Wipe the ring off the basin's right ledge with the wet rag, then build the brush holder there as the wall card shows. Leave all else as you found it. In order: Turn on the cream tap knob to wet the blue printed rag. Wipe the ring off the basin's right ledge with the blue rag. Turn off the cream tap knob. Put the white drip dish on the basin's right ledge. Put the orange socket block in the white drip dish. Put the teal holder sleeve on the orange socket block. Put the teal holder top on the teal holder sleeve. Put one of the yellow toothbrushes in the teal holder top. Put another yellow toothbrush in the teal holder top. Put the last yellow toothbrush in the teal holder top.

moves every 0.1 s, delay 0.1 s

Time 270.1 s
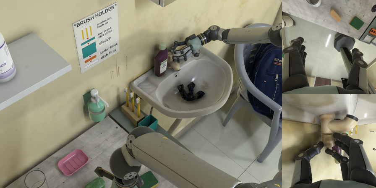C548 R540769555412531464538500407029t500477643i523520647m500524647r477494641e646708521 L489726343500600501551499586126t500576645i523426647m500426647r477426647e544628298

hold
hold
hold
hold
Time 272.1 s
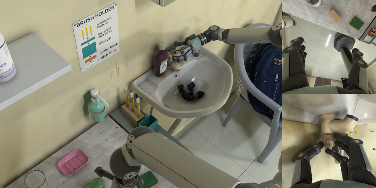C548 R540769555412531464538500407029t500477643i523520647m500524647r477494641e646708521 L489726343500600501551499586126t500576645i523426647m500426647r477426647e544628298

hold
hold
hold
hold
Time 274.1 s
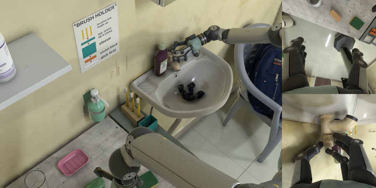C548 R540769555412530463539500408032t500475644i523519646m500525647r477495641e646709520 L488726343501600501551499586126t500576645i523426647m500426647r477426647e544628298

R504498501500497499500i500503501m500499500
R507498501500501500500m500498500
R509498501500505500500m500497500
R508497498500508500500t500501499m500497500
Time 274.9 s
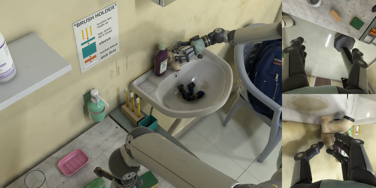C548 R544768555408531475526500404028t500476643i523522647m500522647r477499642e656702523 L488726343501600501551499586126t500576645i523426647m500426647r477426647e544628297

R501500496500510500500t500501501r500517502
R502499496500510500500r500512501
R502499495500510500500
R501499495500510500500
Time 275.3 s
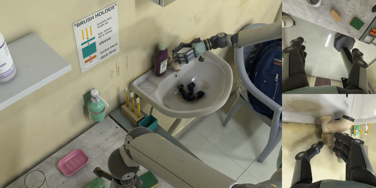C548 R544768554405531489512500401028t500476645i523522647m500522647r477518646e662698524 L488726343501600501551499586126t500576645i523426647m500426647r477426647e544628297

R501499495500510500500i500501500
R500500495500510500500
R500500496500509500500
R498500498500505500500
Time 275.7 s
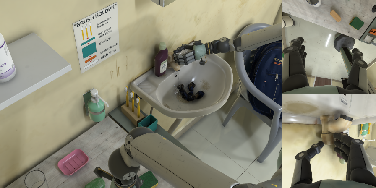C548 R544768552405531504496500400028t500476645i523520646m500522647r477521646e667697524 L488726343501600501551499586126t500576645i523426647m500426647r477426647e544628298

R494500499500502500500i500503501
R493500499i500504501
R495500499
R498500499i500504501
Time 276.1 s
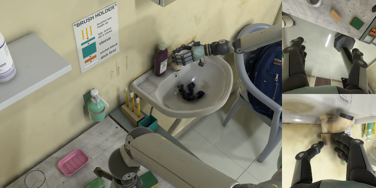C548 R542768552405531508491500400028t500476645i523520646m500522647r477521646e666697524 L488726343501600501551499586126t500576645i523426647m500426647r477426647e544628298

Ri500504501
hold
hold
hold
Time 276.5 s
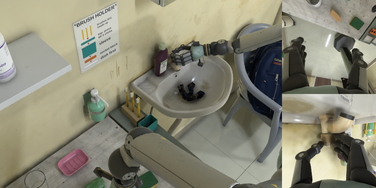C548 R542768552405531508491500400028t500476645i523522646m500522647r477521646e665697524 L488726343501600501551499586126t500576645i523426647m500426647r477426647e544628298

Ri500503501
hold
hold
hold
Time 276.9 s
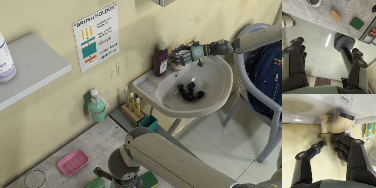C548 R542768552405531508491500400028t500476645i523522647m500522647r477521646e665697524 L488726343501600501551499586126t500576645i523426647m500426647r477426647e544628298

Rt500500501
hold
hold
hold
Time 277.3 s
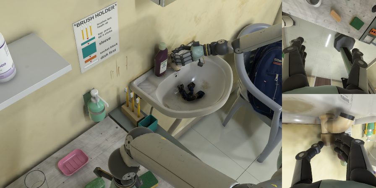C548 R542768552405531508491500400028t500476645i523522647m500522647r477521646e665697524 L488726343501600501551499586126t500576645i523426647m500426647r477426647e544628298

Rt500501500i500502501
hold
hold
Rt500501499
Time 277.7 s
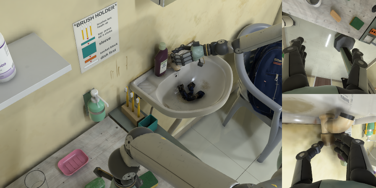C548 R542768552405531508491500400028t500476646i523522647m500522647r477521646e665697524 L488726343501600501551499586126t500576645i523426647m500426647r477426647e544628298

hold
hold
hold
hold
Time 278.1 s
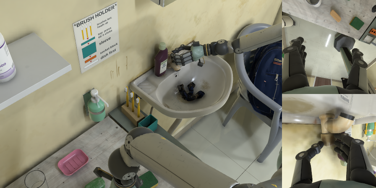C548 R542768552405531508491500400028t500476645i523522647m500522647r477521646e665697524 L488726343501600501551499586126t500576645i523426647m500426647r477426647e544628298

hold
hold
Ri500501500
hold
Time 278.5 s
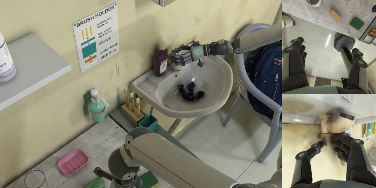C548 R542768552405531508491500400028t500476645i523522647m500522647r477521646e665697524 L488726343501600501551499586126t500576645i523426647m500426647r477426647e544628298

hold
hold
hold
hold
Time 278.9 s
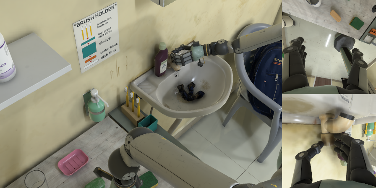C548 R541768552405531508491500400028t500476645i523522647m500522647r477521646e665697524 L488726343501600501551499586126t500576645i523426647m500426647r477426647e544628298

Rt500502500
hold
Rt500501500i500499500m500499500r500499500
R499500499t500499500i500495500m500495500r500496500
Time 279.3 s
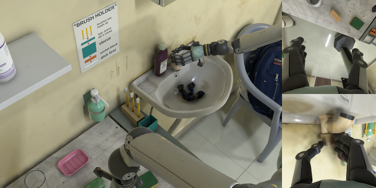C548 R541768552405531508491500400028t500476645i523522647m500522647r477521646e665697524 L488726343501600501551499586126t500576645i523426647m500426647r477426647e544628298

R498500500
R497499500i500495500m500501500r500495500
R496499500i500494500m500501500r500495500
R495499501i500494500r500495500
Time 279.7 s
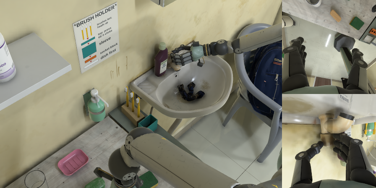C548 R541768552405531508491500400027t500475645i523519647m500520647r477518646e665698524 L488726343501600501551499586126t500576645i523426647m500426647r477426647e544628298

R495499500i500494500r500495500
R495499501i500499499r500495500
R494499501r500495500
R493499502501497501500r500495500
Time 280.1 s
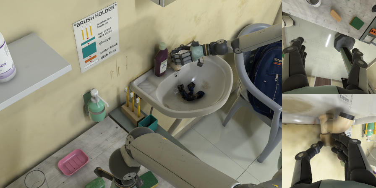C548 R541768552405531508492500400030t500474645i523517647m500522647r477512647e664698524 L488726343501600501551499586126t500576645i523426647m500426647r477426647e544628298

R494499502501494501500r500495500
R495499502500492501500i500501500r500495500
R495499501500492501500t500505499i500498500m500497499r500499499
R495499501501492500500t500506498i500497499m500495499r500499499
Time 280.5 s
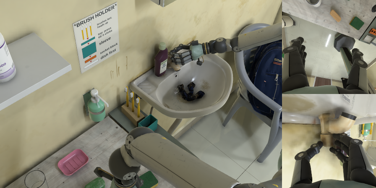C548 R540768553405531501499500400031t500474645i523519646m500523647r477507647e662698524 L488726343501600501551499586126t500576645i523426647m500426647r477426647e544628298

R495499500501492500500i500496499
R495499500501492501500t500505499i500495499
R496499499501492501500t500504500
R495499499501491500500
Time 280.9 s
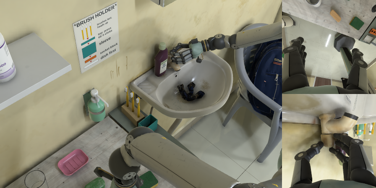C548 R540768553405531490510500401031t500476644i523521647m500525647r477506646e660700524 L488726343501600501551499586126t500576645i523426647m500426647r477426647e544628298

R495499499501491500500
R495499498501491500500i500493498
R495499498501491500500
R495499498501491500500
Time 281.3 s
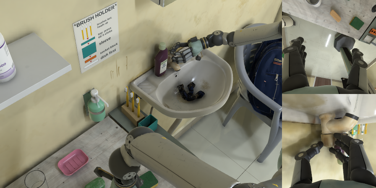C548 R540768554407531479521500402032t500475645i523521647m500524647r477506646e655701523 L488726343501600501551499586126t500576645i523426647m500426647r477426647e544628298

R496499498501491501500
R497499498501494501500
hold
hold
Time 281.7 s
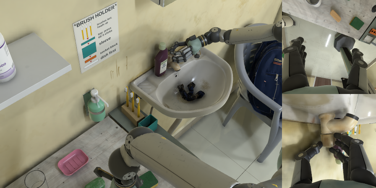C548 R540768554410531470532500405032t500474645i523521647m500524647r477506646e651704522 L488726343501600501551499586126t500576645i523426647m500426647r477426647e544628298

hold
hold
hold
hold
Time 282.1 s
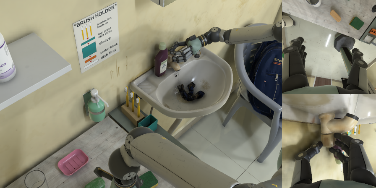C548 R540768554410531470532500405032t500474645i523521647m500524647r477506646e650705522 L488726343501600501551499586126t500576645i523426647m500426647r477426647e544628298

hold
hold
hold
hold
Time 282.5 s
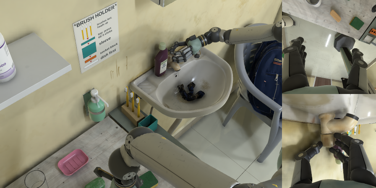C548 R540768554410531470532500405032t500474645i523521647m500524647r477506646e650705522 L488726343501600501551499586126t500576645i523426647m500426647r477426647e544628298

hold
hold
hold
hold
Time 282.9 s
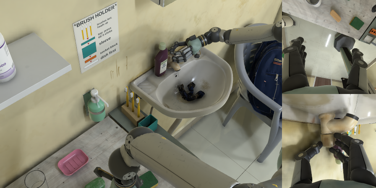C548 R540768554410531470532500405032t500474645i523521647m500524647r477506646e650705522 L488726343501600501551499586126t500576645i523426647m500426647r477426647e544628298

hold
hold
hold
hold
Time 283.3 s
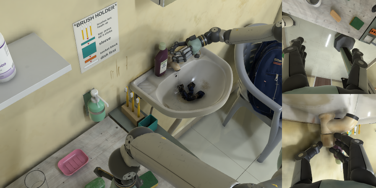C548 R540768554410531470532500405032t500474645i523521647m500524647r477506646e650705522 L488726343501600501551499586126t500576645i523426647m500426647r477426647e544628298

hold
Ri500492497
hold
hold
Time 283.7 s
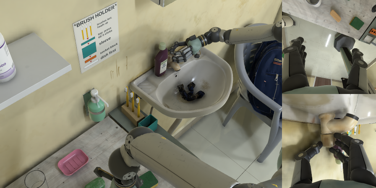C548 R540768554410531470532500405032t500474645i523521647m500524647r477506646e650705522 L488726343501600501551499586126t500576645i523426647m500426647r477426647e544628298

hold
hold
hold
hold
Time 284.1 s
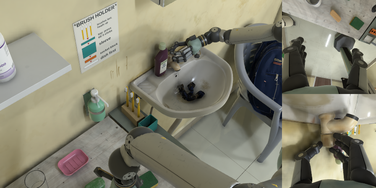C548 R540768554410531470532500405032t500474645i523520646m500524647r477506646e650704522 L488726343501600501551499586126t500576645i523426647m500426647r477426647e544628298

hold
hold
hold
hold
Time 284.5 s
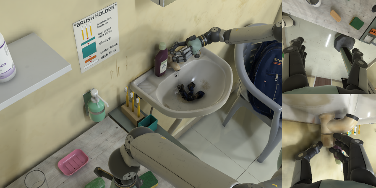C548 R540768554410531470532500405032t500474645i523520646m500524647r477506646e650704522 L488726343501600501551499586126t500576645i523426647m500426647r477426647e544628298

hold
hold
hold
hold
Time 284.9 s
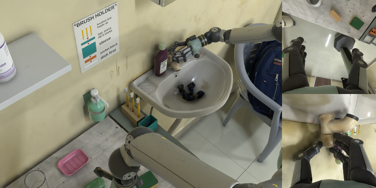C548 R540768554410531470532500405032t500474645i523520646m500524647r477506646e650704522 L488726343501600501551499586126t500576645i523426647m500426647r477426647e544628298

hold
R498499497i500495499
R499499498t500502500i500498500m500498500
Rt500499500i500501500m500501500
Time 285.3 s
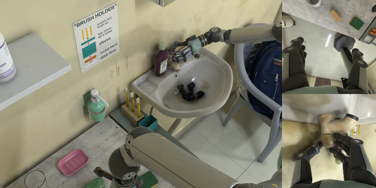C548 R540768554410531470532500405032t500474645i523520646m500524647r477506646e650704522 L488726343501600501551499586126t500576645i523426647m500426647r477426647e544628298

Rr500501500
Rt500499500i500501500m500501500r500502500
Rt500499500i500502500m500501500
Rt500498500i500504500m500503500r500503500
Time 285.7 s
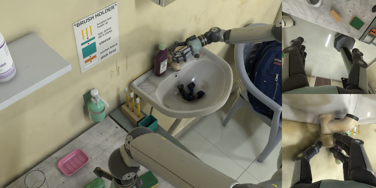C548 R540768554410531469532500405035t500472645i523520646m500526647r477506646e650705522 L488726343501600501551499586126t500576645i523426647m500426647r477426647e544628298

Rt500494500i500509501m500506500r500508501
Rt500492499i500512501m500505499r500513500
R499499497500501500500t500494500i500513502m500502500r500515501
R499499496500506500500t500498500i500513502m500499500r500515501
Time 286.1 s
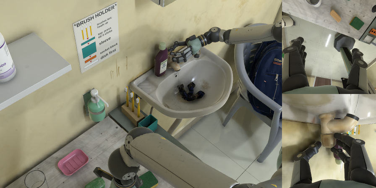C548 R539768554410531469532500405044t500468645i523522645m500530647r477513646e650705522 L488726343501600501551499586126t500576645i523426647m500426647r477426647e544628297

R500499495500511500500t500501500i500512502m500499500r500511501e511487505
R501499496500514501500t500502500i500510501r500507500e514488504
R501499496500515501500t500503500i500508501
R501499496500515500500t500503500
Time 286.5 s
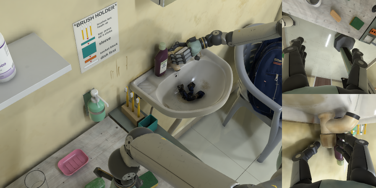C548 R539768553407531482519500402045t500466645i523532647m500529647r477528647e655700524 L488726343501600501551499586126t500576645i523426647m500426647r477426647e544628297

R501499497500514500500i500500501
R501498497500514500500i500494500
R501498497500513500500i500493500
R501498498500509500500i500494499
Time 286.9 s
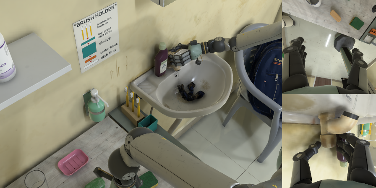C548 R539769553405531502498500400043t500469645i523535648m500529647r477529647e661698524 L488726343501600501551499586126t500576645i523426647m500426647r477426647e544628297

hold
hold
Ri500499500
hold
